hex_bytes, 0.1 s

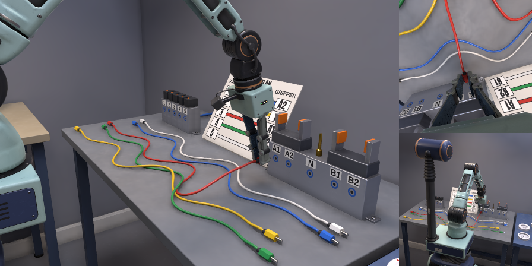R 151 340 874, 21 97 13, -51 -1 86, 15. Base. Camera 422, 0 31 95, 100 0 0

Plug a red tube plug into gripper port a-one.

7D180C8357E37FB7F1FFF800800800
